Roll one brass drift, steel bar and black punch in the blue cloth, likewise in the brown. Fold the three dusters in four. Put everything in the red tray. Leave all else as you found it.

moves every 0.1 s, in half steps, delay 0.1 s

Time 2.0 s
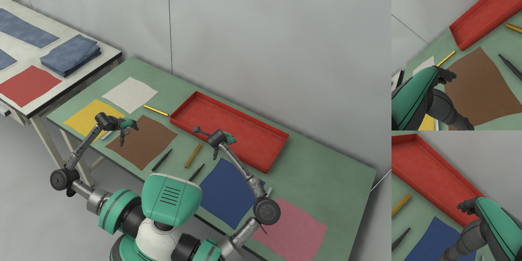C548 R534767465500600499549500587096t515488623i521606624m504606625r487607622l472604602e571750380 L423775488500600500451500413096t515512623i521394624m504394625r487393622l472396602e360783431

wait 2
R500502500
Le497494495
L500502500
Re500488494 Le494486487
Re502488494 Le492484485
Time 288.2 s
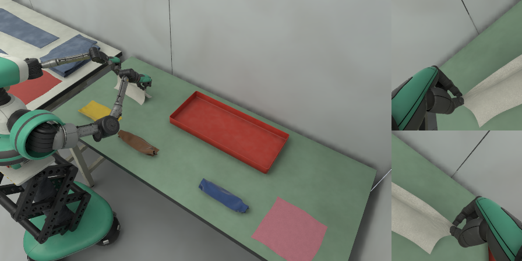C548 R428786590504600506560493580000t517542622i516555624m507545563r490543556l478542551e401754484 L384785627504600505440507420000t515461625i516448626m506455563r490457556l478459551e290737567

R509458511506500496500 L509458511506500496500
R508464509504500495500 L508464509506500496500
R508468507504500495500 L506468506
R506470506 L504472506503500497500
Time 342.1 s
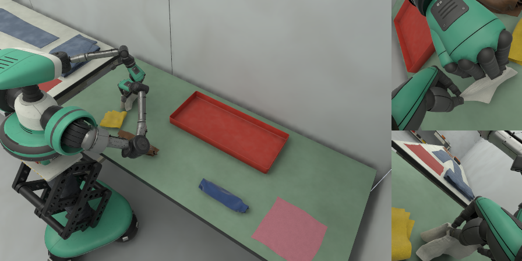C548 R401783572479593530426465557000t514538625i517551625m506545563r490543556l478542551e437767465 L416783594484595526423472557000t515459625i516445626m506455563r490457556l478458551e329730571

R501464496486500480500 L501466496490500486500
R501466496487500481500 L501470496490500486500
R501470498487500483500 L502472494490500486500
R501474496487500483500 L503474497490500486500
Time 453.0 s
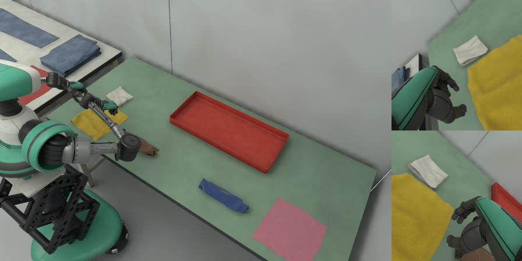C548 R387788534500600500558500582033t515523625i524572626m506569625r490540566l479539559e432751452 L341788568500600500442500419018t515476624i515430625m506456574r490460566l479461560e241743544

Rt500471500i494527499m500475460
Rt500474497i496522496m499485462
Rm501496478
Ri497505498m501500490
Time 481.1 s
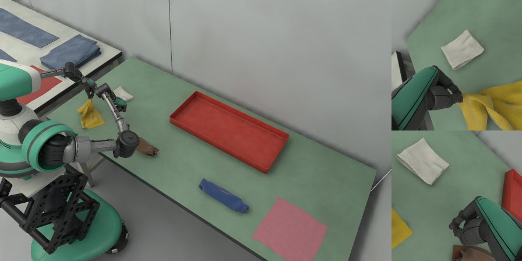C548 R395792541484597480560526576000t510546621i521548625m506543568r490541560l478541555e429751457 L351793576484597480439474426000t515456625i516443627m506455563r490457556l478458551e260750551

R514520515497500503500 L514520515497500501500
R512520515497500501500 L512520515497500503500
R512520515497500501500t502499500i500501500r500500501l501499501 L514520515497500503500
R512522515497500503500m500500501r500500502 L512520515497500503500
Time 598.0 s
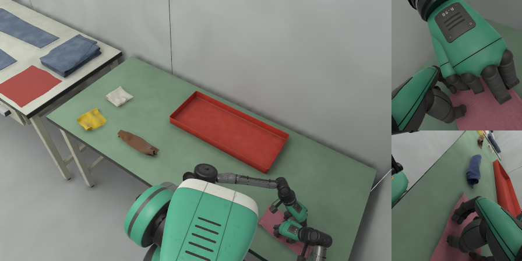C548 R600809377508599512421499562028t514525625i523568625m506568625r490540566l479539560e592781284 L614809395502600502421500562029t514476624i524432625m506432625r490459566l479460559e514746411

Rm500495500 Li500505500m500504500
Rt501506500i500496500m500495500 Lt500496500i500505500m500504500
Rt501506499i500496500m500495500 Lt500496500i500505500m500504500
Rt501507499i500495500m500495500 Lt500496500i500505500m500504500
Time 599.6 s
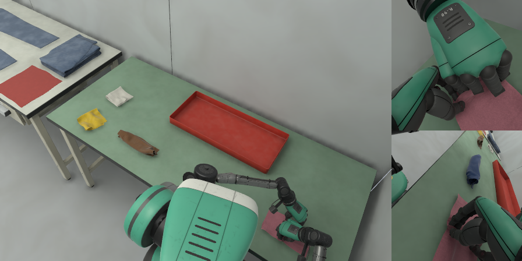C548 R600808378508599513421498562000t515539624i524553625m508553625r490540565l479539558e592781284 L614809394502600502421500562005t515468624i524445625m507451624r490459565l479460559e514746411

Rr500500497 Li497516493m498517490r500500497
R501508498m498481489r500500497l500500498 Lt505465482r500500497l501499498
Rr500500497l500500498 Li500517492r500500497l501499498
Rr500500497l500500498 Lt506464482i500517492m498518490r500500497l500499498
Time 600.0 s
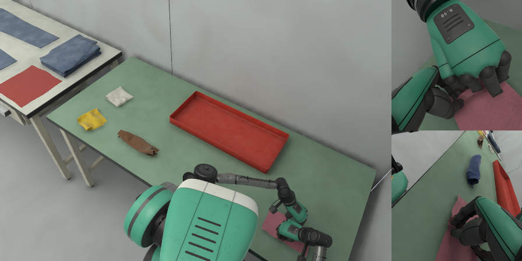C548 R600809378508599513421499561000t513540624i520554625m505553625r490540561l479539555e592781284 L614809394502600502421500562000t514464623i519448624m506452624r490460561l479460556e514746411

Rl500501498 Lm498518489l500500498
Rr500501498l500501498 Lt505463481i497517492r500499498l500500498
L499508504i496518492l500499498
Rl500501499 Lm497518489r499499498
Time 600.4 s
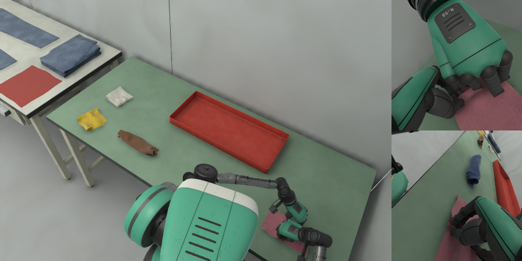C548 R600809378508599513421499561000t513540624i520554625m506553625r491540558l479540552e592781284 L614809394502600502421501562000t515464624i522448624m506452625r490459558l479459552e514746411

Rr499501499 Lt505462481m497519489r499499499l500499499
Rl500501499
Rr499501499 Lt504461480m497519488r500498499
Rr500502499
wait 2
R500504500 L499506504
R500500500 L499502502
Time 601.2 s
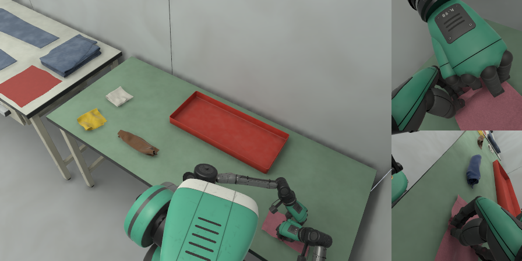C548 R600809378508599513421499561000t513540624i520554625m506553625r490543556l478542551e592781284 L614808394502600502421501562000t516465624i524450625m506452625r490457556l478458551e514746411

R500494500 L499496502
R500488500 L500490500
R500480500i499481491 L500482500
R500476500 L499476497
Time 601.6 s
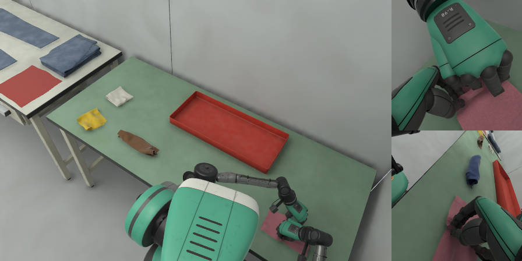C548 R600807378508599512421499561000t513540624i520554625m506553625r490543556l478542551e592781284 L614807394502600502421500562000t516465624i524450625m506452625r490457556l478458551e513746412

R498472499 L499472497
R498472499 L499472497
R500470500 L500470500
R500472500 L500470500
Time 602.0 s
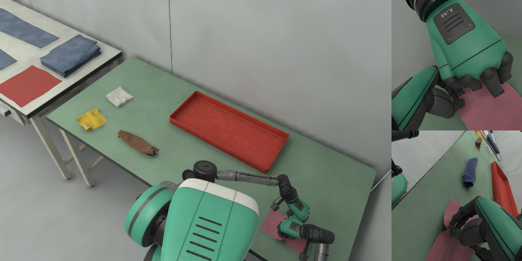C548 R600802378508599512421499561000t515540624i523554625m506552625r490543556l478542551e594780285 L614802394502600502421500562000t516465624i524450625m506452625r490457556l478458551e513744413

R500470500 L499472502
R498472499 L498472499
R500470500 L500470500e499480508
R498472499 L500470500
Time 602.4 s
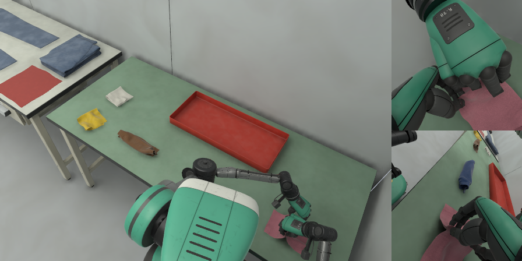C548 R600796378508599512421499561000t515540624i523554625m506552625r490543556l478542551e595779286 L614796394502600502421500562000t516465624i524450625m506452625r490457556l478458551e513742415

R500472500 L500472500
R500472500 L498472499
R500470500 L500470500
R498472499e504498514 L500470500
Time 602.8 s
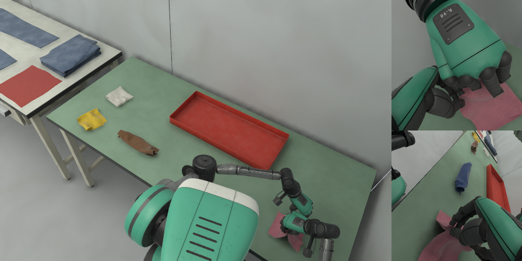C548 R600790378508599512421499561000t515540624i523554625m506552625r490543556l478542551e597778288 L614790394502600502421500562000t516465624i524450625m506452625r490457556l478458551e512738416

R498472499 L498470499
R498470499 L497472501
R497470501 L497472501
R497470501e521486505 L497472501
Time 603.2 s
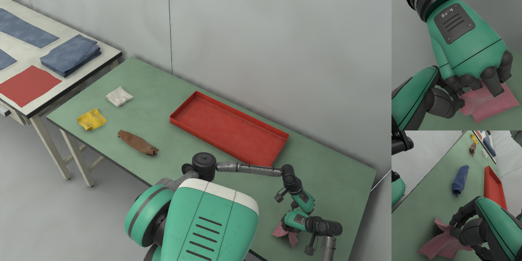C548 R600784378508599512421499561000t515540624i523554625m506552625r490543556l478542551e599777290 L614784394502600502421500562000t516465624i524450625m506452625r490457556l478458551e512736417

R497472501e525480502 L497470501
R497472501e523480501 L497472501
R497472503e516484508 L497470501
R495472503 L495472503
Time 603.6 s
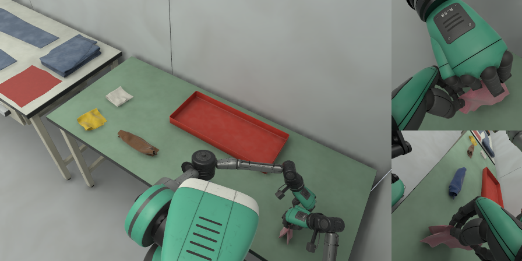C548 R599778378508599512421499561000t515540624i523554625m506552625r490543556l478542551e603774291 L613778395502600502421500561000t516465624i524450625m506452625r490457556l478458551e512733418

R495474503 L494472504
R494476504e517486506 L494476504
R494480504e521480501 L494480504
R495482503e519482500 L494484504
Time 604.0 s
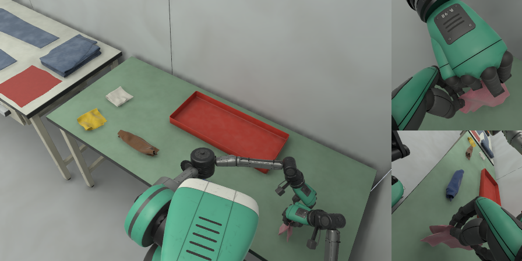C548 R598773379508599512421499561000t515540624i523554625m506552625r490543556l478542551e605771293 L612773395502600502421500562000t516465624i524450625m506452625r490457556l478458551e511731419

R495486503e510488501 L497486503
R497490503 L497490501
hold
hold
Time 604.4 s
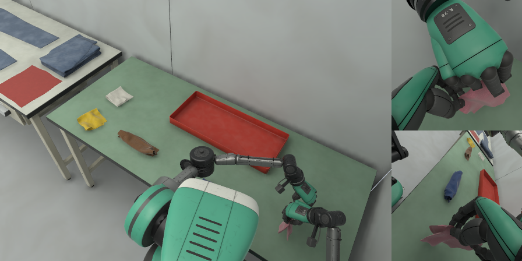C548 R598771379508599512421499561000t515540624i523554625m506552625r490543556l478542551e608769293 L611770396502600502421501561000t516465624i524450625m506452625r490457556l478458551e511730420

hold
hold
hold
hold
hold
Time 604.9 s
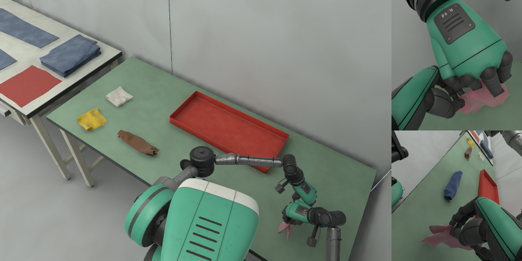C548 R598771379508599512421499561000t515540624i523554625m506552625r490543556l478542551e608769293 L611771396502600502421500561000t516465624i524450625m506452625r490457556l478458551e511730420

R497496501 L497496503
R494490504 L494490506502500501500
R490484509 L492484510
R489480513 L489480513
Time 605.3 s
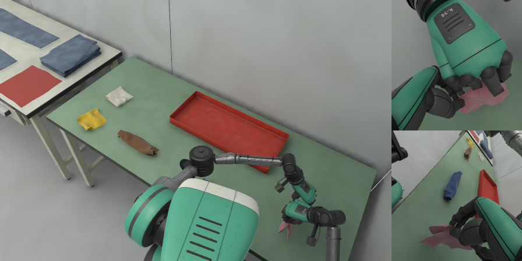C548 R597770380508599512421499561000t515540624i523554625m506552625r490543556l478542551e608768294 L611769397502600502421500561000t516465624i524450625m506452625r490457556l478458551e510729421

R487476519501500498500 L487476519501500498500
R486474523 L486472523
R485474525 L485472525503500499500
R487476525503500499500 L485476525
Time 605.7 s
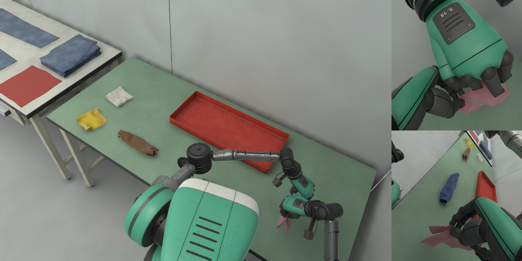C548 R595765384509599512421500561000t515540624i523554625m506552625r490543556l478542551e610767299 L608765401503600503421500561000t516465624i524450625m506452625r490457556l478458551e508728422

R487482525 L487482525e486486510
R489486526 L489486526501500498500
R489490526503500499500 L488490528
R490492528 L488494528503500499500
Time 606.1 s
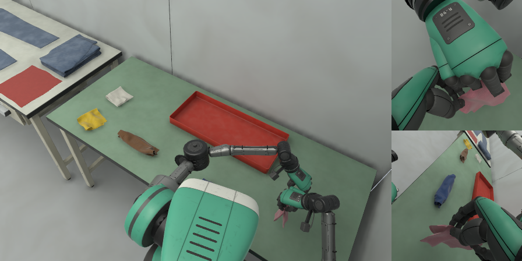C548 R592761389510599513421500561000t515540624i523554625m506552625r490543556l478542551e610765306 L606761406503600504421500561000t516465624i524450625m506452625r490457556l478458551e505725425

R490494528503500499500 L490496530
R492494531503498499500 L491496533503500499500
R492494531 L494496532
R494496532503500499500 L493496533503498499500
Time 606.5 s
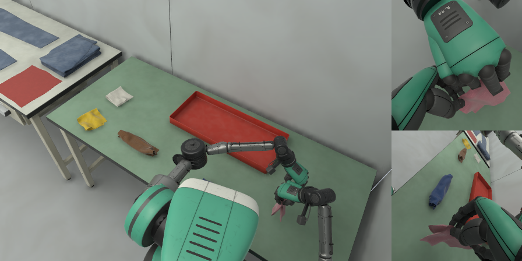C548 R590760396511598514420500561000t515540624i523554625m506552625r490543556l478542551e610764311 L604760412504600505421500561000t516465624i524450625m506452625r490457556l478458551e503725426

R495496534503500499500 L493496533
R495496534503500497500 L494496536503500499500
R494496536 L496496537
R496496537503500499500 L495498539501500498500
